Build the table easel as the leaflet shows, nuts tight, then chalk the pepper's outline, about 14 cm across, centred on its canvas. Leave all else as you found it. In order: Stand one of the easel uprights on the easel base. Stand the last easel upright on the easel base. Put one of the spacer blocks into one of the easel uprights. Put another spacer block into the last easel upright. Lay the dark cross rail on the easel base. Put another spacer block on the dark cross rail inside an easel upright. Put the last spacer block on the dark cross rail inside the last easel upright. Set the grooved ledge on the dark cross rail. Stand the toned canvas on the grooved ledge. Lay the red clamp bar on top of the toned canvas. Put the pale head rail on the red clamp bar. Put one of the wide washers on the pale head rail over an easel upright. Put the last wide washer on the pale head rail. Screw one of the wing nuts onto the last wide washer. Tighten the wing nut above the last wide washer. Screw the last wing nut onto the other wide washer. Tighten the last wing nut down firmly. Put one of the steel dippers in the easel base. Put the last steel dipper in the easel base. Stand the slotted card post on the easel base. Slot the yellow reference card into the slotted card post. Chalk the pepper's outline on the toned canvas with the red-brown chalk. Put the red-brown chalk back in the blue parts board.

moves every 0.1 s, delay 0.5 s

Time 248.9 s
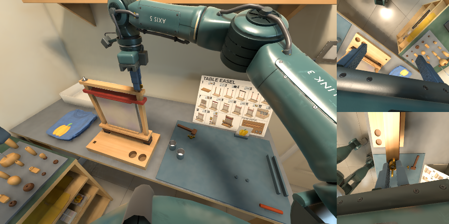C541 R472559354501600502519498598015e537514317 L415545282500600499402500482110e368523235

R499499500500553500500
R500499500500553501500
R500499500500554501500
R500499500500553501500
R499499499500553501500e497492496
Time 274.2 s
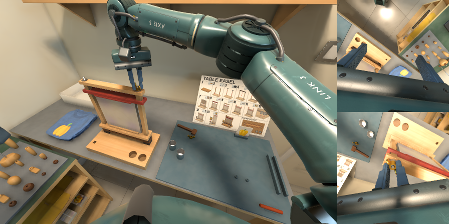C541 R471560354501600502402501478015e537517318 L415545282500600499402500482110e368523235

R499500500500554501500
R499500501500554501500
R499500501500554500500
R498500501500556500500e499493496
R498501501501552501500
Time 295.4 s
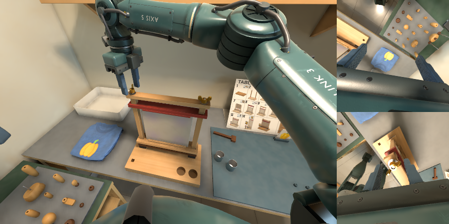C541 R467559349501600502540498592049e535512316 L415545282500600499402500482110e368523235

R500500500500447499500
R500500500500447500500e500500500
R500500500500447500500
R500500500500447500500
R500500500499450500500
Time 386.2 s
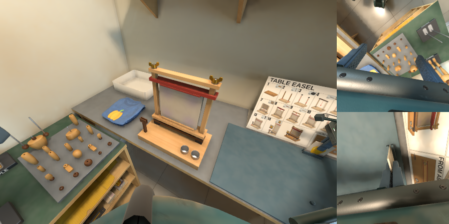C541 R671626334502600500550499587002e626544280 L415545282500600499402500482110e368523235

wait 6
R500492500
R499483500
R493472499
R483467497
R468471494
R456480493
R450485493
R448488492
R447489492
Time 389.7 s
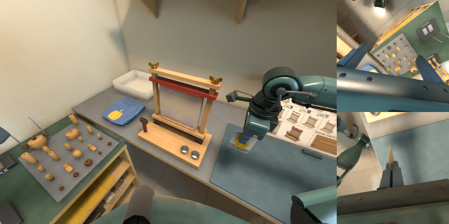C541 R560589317501600501550499587002e627535278 L415545282500600499402500482110e368523235

R448497511500500501500
R448499514e453491528
R450500517
R450502521
R451503523
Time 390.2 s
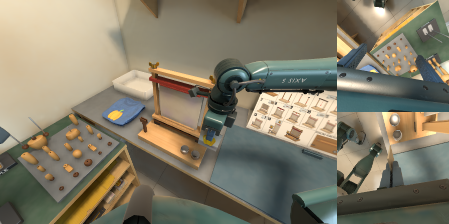C541 R531585318501600501550499586002e607524303 L415545282500600499402500482110e368523235

R453505525
R454505527
R454506528
R455506529
R457507531
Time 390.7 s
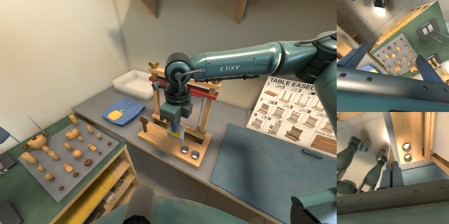C541 R503585326501600500550499586002e580521318 L415545282500600499402500482110e368523235

R460507533
R467508538
R477509541
R493508537
R507506528
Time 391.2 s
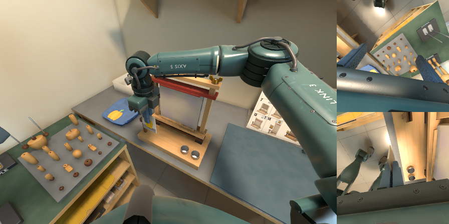C541 R478588341501600501550499586002e553525323 L415545282500600499402500482110e368523235

R512504521
R510504515
R505502508
hold
hold
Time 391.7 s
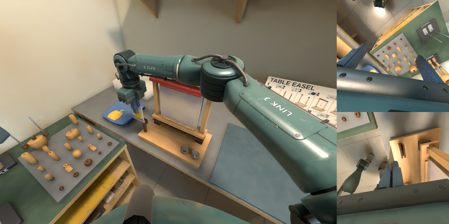C541 R466592359501600501550499586002e530532319 L415545282500600499402500482110e368523235

hold
R500503501
R500505501
R499506500
R499505500
R500505500
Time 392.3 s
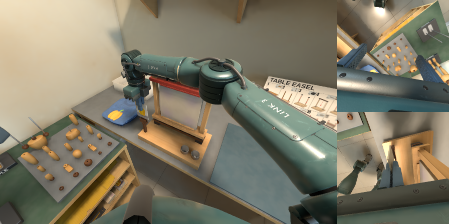C541 R469593364501600502550498587002e529534319 L415545282500600499402500482110e368523235

R500504500
hold
hold
hold
R500504500
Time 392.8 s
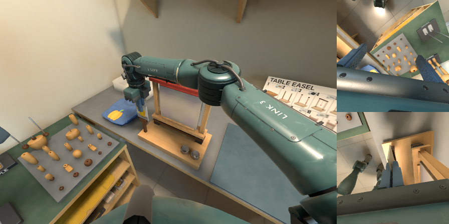C541 R468596365501600502550498587002e528535319 L415545282500600499402500482110e368523235

R500507500
R500509500
R500508500
hold
hold
hold
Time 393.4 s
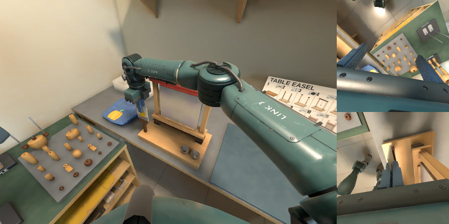C541 R468597365501600502550498587002e528536319 L415545282500600499402500482110e368523235

R500500500499500500521
hold
hold
hold
hold
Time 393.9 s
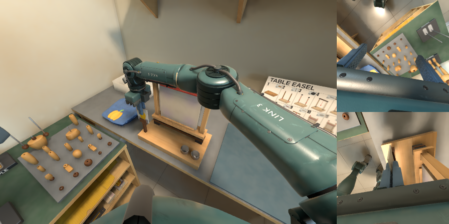C541 R468600365501600502550498587002e528538319 L415545282500600499402500482110e368523235

hold
hold
hold
R500498500
R500493500
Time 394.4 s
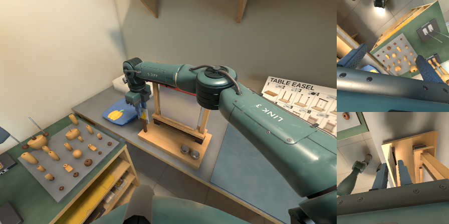C541 R468600365501600501550499587023e528538319 L415545282500600499402500482110e368523235

R500486500
R500479500
R500478500
R500483500
R500490500
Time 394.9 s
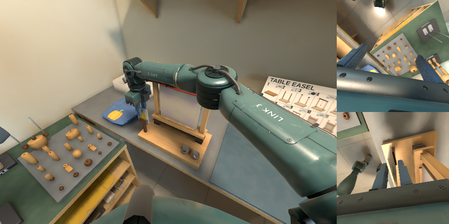C541 R468600365501600501550499587023e528538319 L415545282500600499402500482110e368523235

R500495500
hold
hold
hold
R502491498
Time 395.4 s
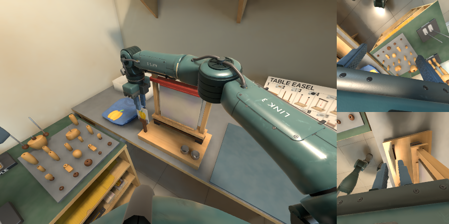C541 R468590365501600501550499587023e528533319 L415545282500600499402500482110e368523235

R505481495
R513471487
R521466478
R526463473
R528463472e542472500
R529463472
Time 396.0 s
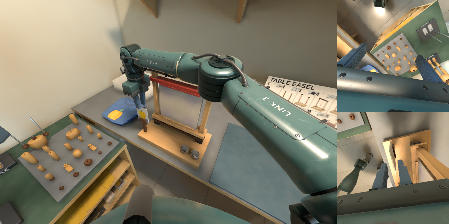C541 R469587364501600501550499586023e530530319 L415545282500600499402500482110e368523235

R531464473
R534468475
R539471478500500499500
R544475481
R548480484
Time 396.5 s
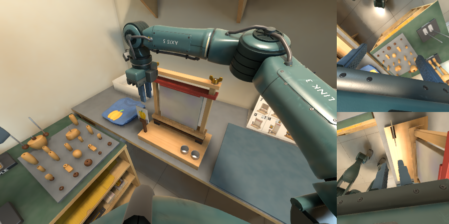C541 R480571353501600501550499586023e548519321 L415545282500600499402500482110e368523235

R551485488
R553488492
R553493495
R553497498e543506479
R553501500
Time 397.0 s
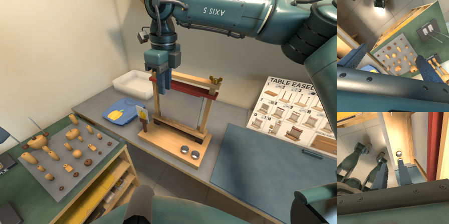C541 R502553340501600502550498586023e575509316 L415545282500600499402500482110e368523235

R553505503
R552512506500500499500
R550518509
R545524513
R541529516
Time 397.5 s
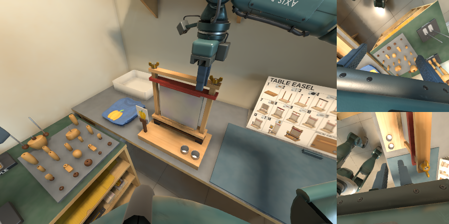C541 R527549337501600501551498586023e595511308 L415545282500600499402500482110e368523235

R535534519e515514487
R530538521
R525541523
R521544524501501499500
R517544525
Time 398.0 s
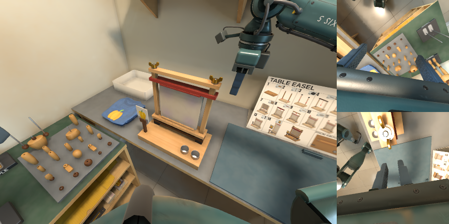C541 R554556341502600501550498586023e612521297 L415545282500600499402500482110e368523235

R515544524501500500500
R514542523
R512538521
R508528516
R505518510
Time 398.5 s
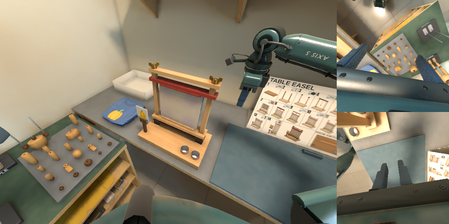C541 R570577352502600501551498586023e617529294 L415545282500600499402500482110e368523235

R503508505
hold
hold
hold
hold
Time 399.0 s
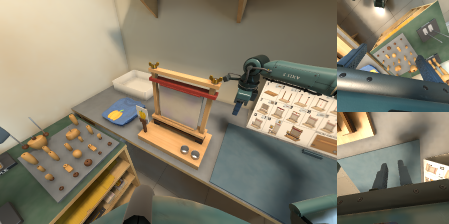C541 R577598364502600501550498586023e614535298 L415545282500600499402500482110e368523235

B500500499
B500503493
B501508482
B501513468
B501518456
B502523445
B503526437
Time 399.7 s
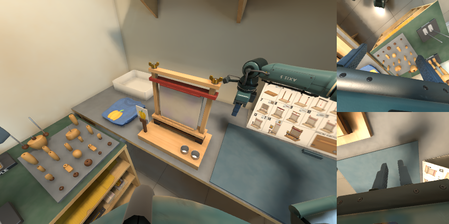C541 R577600365502600502550497586023e613536299 L415545282500600499402500482110e368523235

B503529429
B503531425
B503531425
B503531425
B503529428
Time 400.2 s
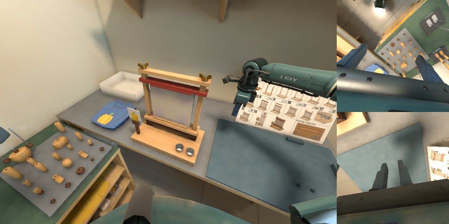C541 R577600365502600502550497586023e614536296 L415545282500600499402500482110e367523239

B503527434
B502524442
B502519452
B501515463
B501510476
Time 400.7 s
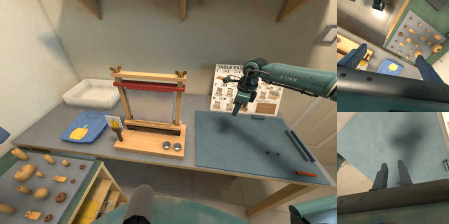C541 R577600365502600502550497586023e613536299 L415545282500600499402500482110e368523235

B500504489
hold
hold
hold
hold
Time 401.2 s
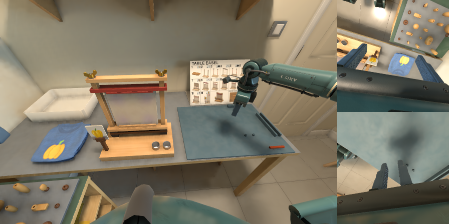C541 R577600365502600502550497586023e613536299 L415545282500600499402500482110e368523235

hold
R498501500500500501500
R493502501501500504500
R488504502502499507500
R483505503502499509500
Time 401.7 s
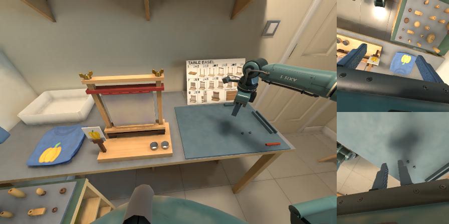C541 R577600365502600502550497586023e613536299 L415545282500600499402500482110e368523235

R478505504503499512500
R473505506504499515500
R469503507505500518500
R465501509506502520500
R464498511507503522500e502505498
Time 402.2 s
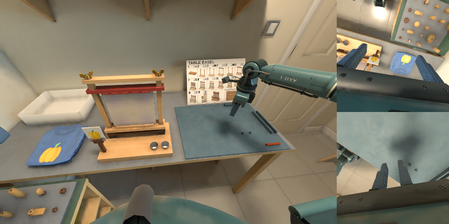C541 R575601366497600503550499587023e614537298 L415545282500600499402500482110e368523235

R464494513508505524500
R465490516509507525500
R469486519510510526500
R475482523510513526500
R483479527510516526500e504512493
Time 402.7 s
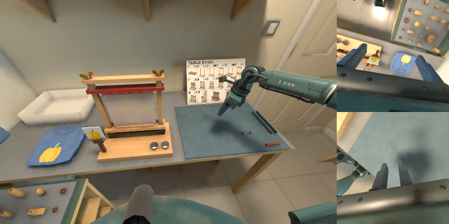C541 R559603369468594510549507587023e614541298 L415545282500600499402500482110e368523235

R494478529509520525500e504508494
R505479532509524524500e504510493
R517483533508527522500e504512492
R530488533506530519500e504512492
R542495530503532516500
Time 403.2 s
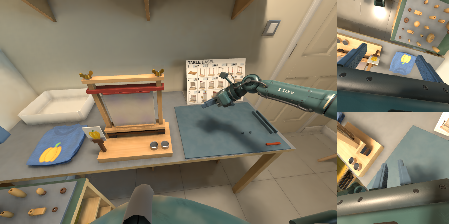C541 R541596379431563535558519579023e616548295 L415545282500600499402500482110e368523235

R552503525501534514500e504511491
R560512518498536511500e504511490
R566522510495537508500e504510490
R570530499492537506500e504509490
R571535489489536504500e504507490
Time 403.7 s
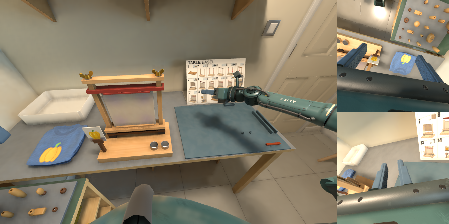C541 R546587395436531570576536554023e618552292 L415545282500600499402500482110e368523235

R568539478486535502500e504507490
R563539470484533500500e504506490
R559536463483532499500e503505492
R554530459483529499500e503504493
R547525457483527498500e502504494
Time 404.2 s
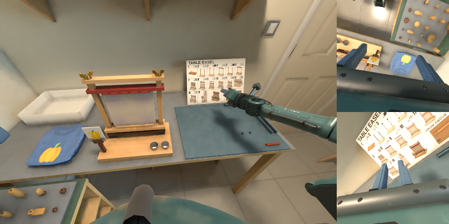C541 R583598402494530595584553488023e620558286 L415545282500600499402500482110e368523235

R541519457484525498500e502504493
R533514458485523499500e501504495
R528510459485521499500e501503496
R522507461486518499500e501503496
R517505465487515500500e501502496
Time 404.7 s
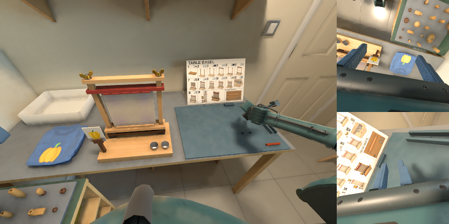C541 R612615386541553574563542435023e622560282 L415545282500600499402500482110e368523235

R513504469489513500500e501502497
R509502474490511500500e500503498
R506501478492508500500
R504501484494506500500
R503500490496504500500
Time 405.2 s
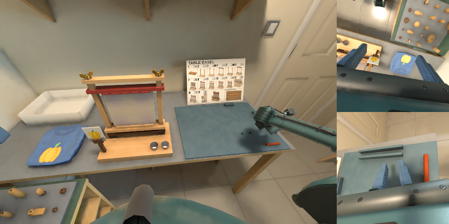C541 R630622363565567534531518407023e623561279 L415545282500600499402500482110e368523235

R502500495498502500500
hold
hold
hold
R502506500500500500509
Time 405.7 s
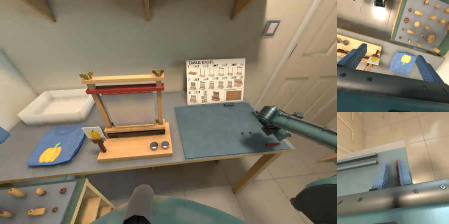C541 R635624350569571510513501401023e624562277 L415545282500600499402500482110e368523235

R505513500
R508521501
R509524501
R508521500
R506516500
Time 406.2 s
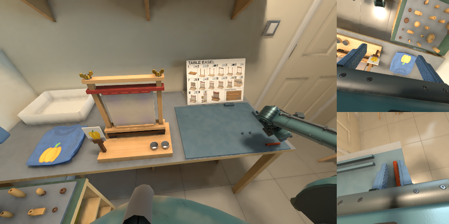C541 R636624349570571508512500401023e624562277 L415545282500600499402500482110e368523235

R504512501
R504509501
hold
hold
R500500500
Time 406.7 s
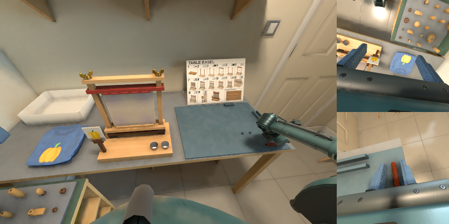C541 R640634349570571508512500401032e622566278 L415545282500600499402500482110e368523235

R500500500500501500494
hold
hold
R500500500500500500494
hold
R500500500500500500494
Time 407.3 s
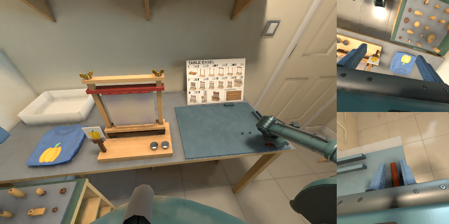C541 R641638349570571508512500401032e621567278 L415545282500600499402500482110e368523235

hold
R500500500500500500495
hold
R500500500500500500496
hold
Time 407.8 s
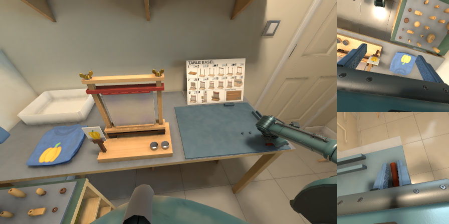C541 R641638349570571507511500401020e621568278 L415545282500600499402500482110e368523235

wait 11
R500493500
R498485500
R487477501500499500500
R473474502501497500500
R460476503502494500500
